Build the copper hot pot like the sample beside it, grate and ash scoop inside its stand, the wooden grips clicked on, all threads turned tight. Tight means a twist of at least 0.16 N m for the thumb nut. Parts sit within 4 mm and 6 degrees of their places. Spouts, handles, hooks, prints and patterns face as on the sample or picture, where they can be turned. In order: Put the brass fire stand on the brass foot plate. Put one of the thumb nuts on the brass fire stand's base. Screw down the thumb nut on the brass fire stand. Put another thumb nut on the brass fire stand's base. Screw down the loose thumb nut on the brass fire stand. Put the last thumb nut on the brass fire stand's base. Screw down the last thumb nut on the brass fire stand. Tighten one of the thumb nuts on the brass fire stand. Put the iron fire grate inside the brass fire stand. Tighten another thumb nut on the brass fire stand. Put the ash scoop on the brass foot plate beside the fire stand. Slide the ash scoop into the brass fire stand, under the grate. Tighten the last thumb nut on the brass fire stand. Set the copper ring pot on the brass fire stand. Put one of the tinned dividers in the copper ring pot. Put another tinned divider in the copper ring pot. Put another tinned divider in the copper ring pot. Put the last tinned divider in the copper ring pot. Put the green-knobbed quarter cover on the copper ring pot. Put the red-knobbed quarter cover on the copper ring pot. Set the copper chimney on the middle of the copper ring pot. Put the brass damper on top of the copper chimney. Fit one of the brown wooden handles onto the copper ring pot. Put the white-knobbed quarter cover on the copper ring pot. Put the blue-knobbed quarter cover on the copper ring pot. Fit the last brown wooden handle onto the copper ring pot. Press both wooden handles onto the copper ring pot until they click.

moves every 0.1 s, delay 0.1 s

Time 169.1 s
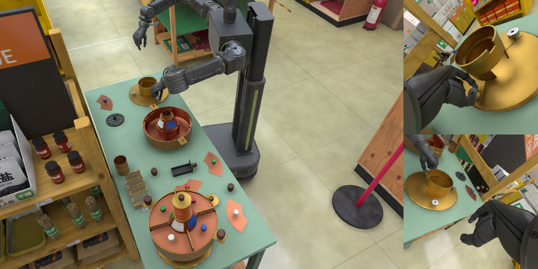C548 R419752661500600500444500417017t513519604i513560606m506536562r492533556l482533550e488699727 L447788587498600498600502500004t500473605i524450605m506463560r492467555l482468549e482709520

Lt497502500i503496500
L501500499t503505499i497494499
Lt510507500i490493500
Lt515506499i487494500
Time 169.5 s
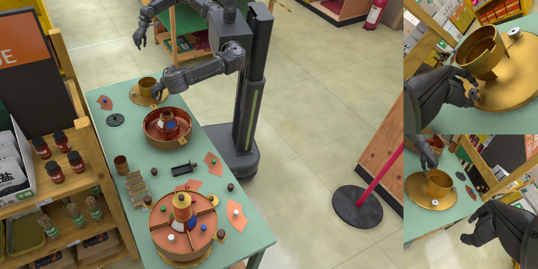C548 R419752660500600500444500417017t513519604i513560606m506536562r492533556l482533550e488699727 L447788586498600498600502500009t500476604i524445605m506463560r492467555l482468549e482709520

Lt512502499i490498500
Lt507496499i495504499
Lt502490498i499510498
Lt501488498i501513498
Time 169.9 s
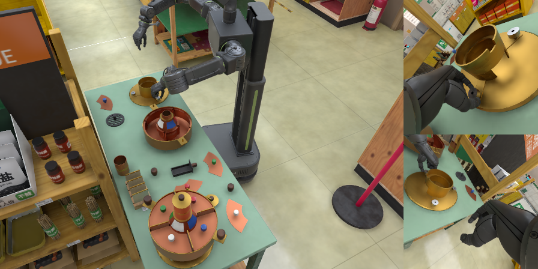C548 R419752661500600500444500417017t513519604i513560606m506536562r492533556l482533550e488699727 L447788586498600498600502500012t514477604i513443605m506463560r492467555l482468549e482709520

Lt498489498
Li502511497
Lt497489497i503511496
Lt497488497i504512496
